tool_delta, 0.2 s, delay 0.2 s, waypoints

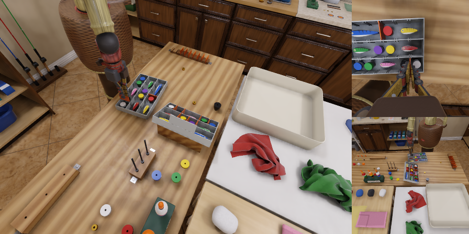R -236 627 590, 0 100 0, -35 0 -94, 2. Base. Camera 707, 4 81 59, 100 -5 0

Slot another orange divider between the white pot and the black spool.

R500500511500500500498 B500500500
